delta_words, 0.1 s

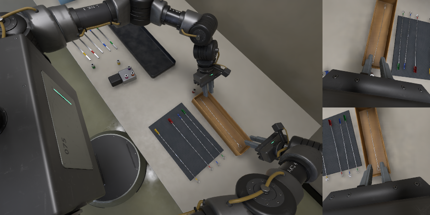R 408 683 127, -27 88 39, 82 0 58, 22. L 253 682 345, 29 87 -39, -81 1 -58, 22. Base. Camera 790, 5 93 36, 100 -6 0

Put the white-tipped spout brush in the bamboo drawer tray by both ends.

R right 4 up 23 near 9 tipaway 0 L left 5 up 22 away 7 tipaway 0 open 1
